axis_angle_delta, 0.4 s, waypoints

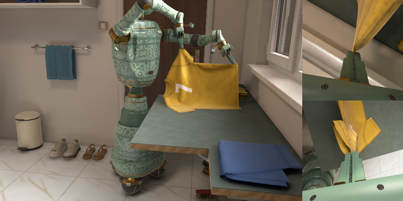R 428 -14 1159, 33 -19 -93, 51 -79 34, 2. L 732 136 1069, 62 5 -79, -51 79 -35, 2. Base. Camera 1458 -1606 1289, -61 75 -26, 78 63 1

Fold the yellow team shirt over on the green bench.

right position: 0.0 -0.2 0.4; rotation: -0.84 -0.05 0.53 0.1; gripper: 0.0
left position: -0.1 0.0 0.4; gripper: 0.0
